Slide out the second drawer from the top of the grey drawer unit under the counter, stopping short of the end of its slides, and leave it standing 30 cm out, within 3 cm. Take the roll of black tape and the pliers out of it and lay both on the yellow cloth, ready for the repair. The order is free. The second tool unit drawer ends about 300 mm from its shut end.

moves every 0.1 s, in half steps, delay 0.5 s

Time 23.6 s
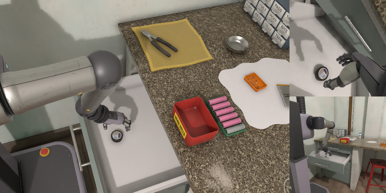C554 R487728378500600500598500518067t513499604i518579606m503579605r489580603e483617351

R498576502
R498580502
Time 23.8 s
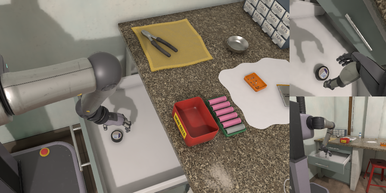C554 R487730378500600500598500518067t513499604i518579606m503579605r489580603e483617351

R498570502
R498556502
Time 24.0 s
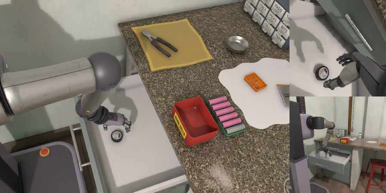C554 R487730378500600500598500518067t513499604i518579606m503579605r489580603e483617351

R498534502
hold
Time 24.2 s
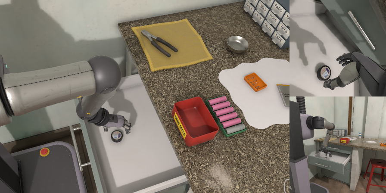C554 R487735378500600500598500518067t513499604i518579606m503579605r489580603e482621352

hold
Rt500505500i500497500m500496500r500497500
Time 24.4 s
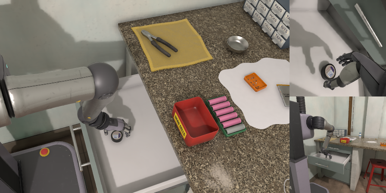C554 R487741378500600500598500518067t513499604i518579606m503579605r489580603e481627352

Rt500506500i500496500m500495500r500496500
Rt500506500i500496500m500495500
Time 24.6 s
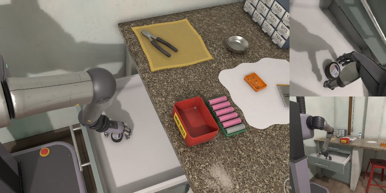C554 R487746378500600500598500518067t513499604i518579606m503579605r489580603e479632352

Rt500505500i500496500m500495500r500496500
Rt500505500i500496500m500495500r500496500
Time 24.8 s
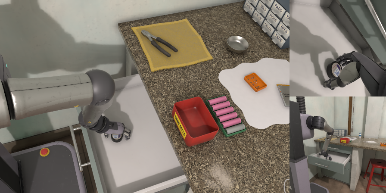C554 R487747379500600500598500518067t513499604i518579606m503579605r489580603e479634352

Rt500505500i500496500m500495500r500496500
Rt500505500i500496500m500495500r500496500
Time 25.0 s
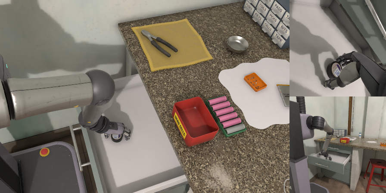C554 R487747379500600500598500518063t513501604i518578606m503577605r489578602e478634352

Rt500505500i500496500m500495500r500495500
Rt499500500i500495500m500499500r500495500
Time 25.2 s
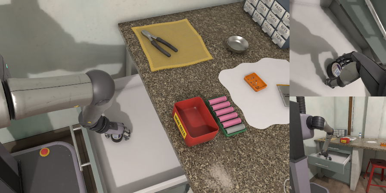C554 R487747379500600500598500518057t513505604i518575606m503574605r489576602e478634352

Ri500495500r500495500
Ri500495500r500495500
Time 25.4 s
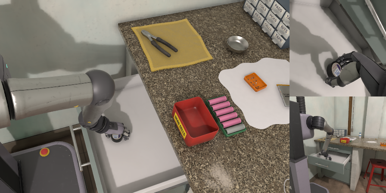C554 R487747379500600500598500518053t513507604i518573606m503571605r489574602e478634352

Rt501508499i500497499m500497499r500495500
Rt502525496i500490498m500493498
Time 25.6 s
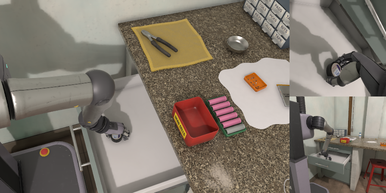C554 R487747378500600500598500518048t513510604i517571605m503569605r489572602e478634352

Rt504538489i500482496m500489497
R500496500t504539487i499479495m500488497
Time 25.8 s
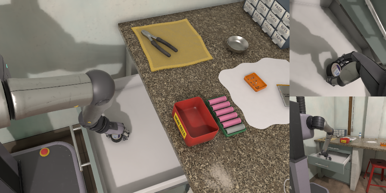C554 R487747378500600500598500518046t513509604i517568606m503568606r489568602e478634352

R500480500t503538486i499476494m501485496r500498500
R500462500m501484496
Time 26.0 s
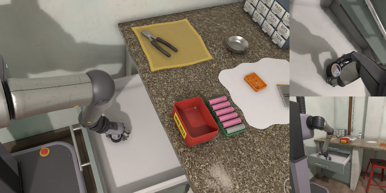C554 R487747378500600500598500518046t512508604i518566606m503568605r489565603e478634352

R500442500r501493498
R498432500e520440495
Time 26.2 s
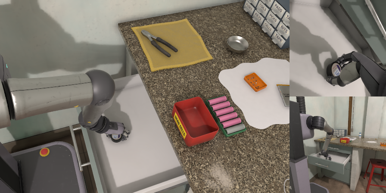C554 R487747378500600500598500518042t513512604i518566605m503568605r489563603e478634352

R498438500
R498452500t502531490i499481495m501487497r500497500
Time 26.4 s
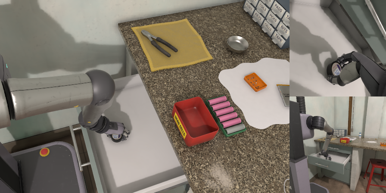C554 R487747378500600500598500518041t513514604i518566605m503568605r489562603e479634352

R498472500t501528493i499483497m501488498r500498500
hold
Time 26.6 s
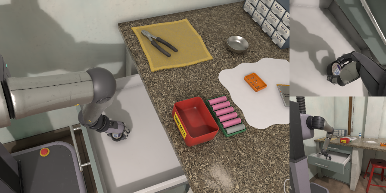C554 R487744378500600500598500518041t513514604i518566605m503568605r489562603e479631352

hold
hold
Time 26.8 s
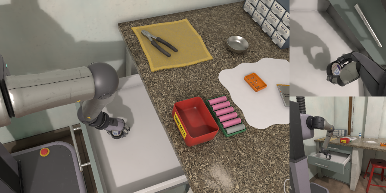C554 R487740378500600500598500518041t513513604i518566605m503567605r490560602e481627352

R500498500
hold
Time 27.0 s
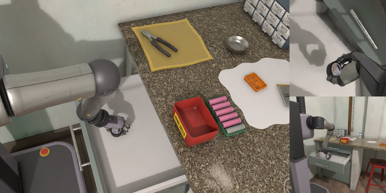C554 R487734378500600500598500518041t514513604i518566605m503567605r489560602e482623351

R500480506500502500500
R501450514500504500500
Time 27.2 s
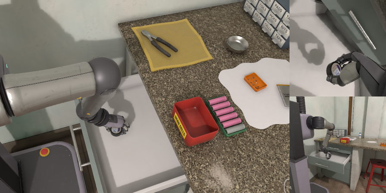C554 R487733378500600500598500518041t513512605i518565605m503567605r489560602e482621351

R503414524500508498500
R506386532498510498500
R508368541498512498500
R509360547498512498500t501531491
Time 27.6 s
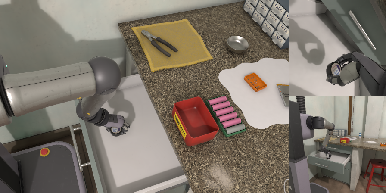C554 R487733378500600500598500518041t513512605i518565605m503567605r489560602e482621351

R509358549498512498500t502535489i499481496m501488497e482384493
R509358551498514498500t502538486i499479494m501486496r500497499
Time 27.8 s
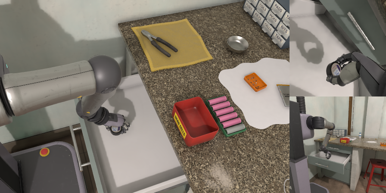C554 R487731379500600500599500517041t513512605i518565605m503567605r489560602e483619352

R513358553498514500500t503540486i498477494
R519360555498514500500
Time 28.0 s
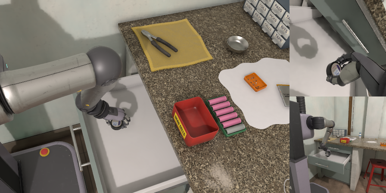C554 R488722381501600500599500514041t513512605i518565605m503567605r489560602e483611352

R531366562498512500500
R544376567498512500500
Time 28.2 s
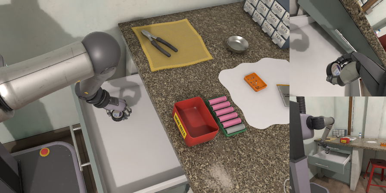C554 R489711385501600499599499511041t513512605i518565605m503567605r489560602e482602353

R562392574500514500500
R582412579502514500500
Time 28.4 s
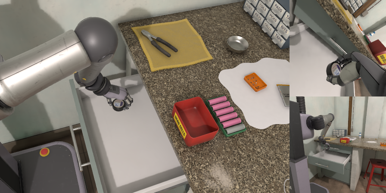C554 R490700389502600499600498507041t513513604i518565605m504567605r489560602e480592352

R600436582502512502500
R614460581502510502500
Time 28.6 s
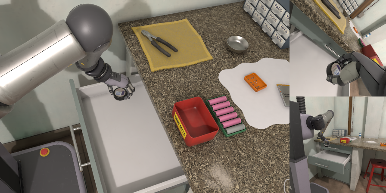C554 R491689393502600498600498503041t513512605i517565605m504567605r489559602e478584351

R616484577504508502500
R608506570504508500500
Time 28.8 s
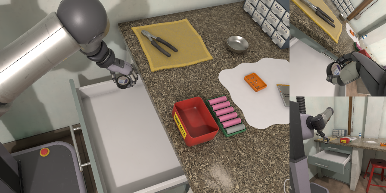C554 R494678398502600497600498500041t513512605i517565605m504567605r489559602e476579349

R587526553
R554544533502504498500
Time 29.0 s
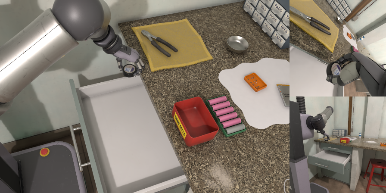C554 R500670405502600498600498495041t513512605i517565605m504567605r489559602e475577349

R527554516
R510556507t502539485m500486496r501498500
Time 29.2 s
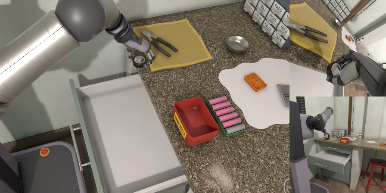C554 R507667410501600498600499493041t513512605i517565605m504567605r489559602e476581351

R502544502
hold
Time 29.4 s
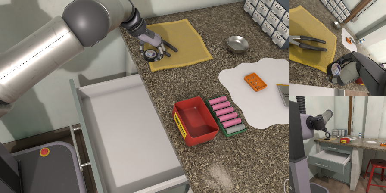C554 R518666418500600499599500490041t513512605i517565605m504567605r489559602e477587355

hold
R498502500
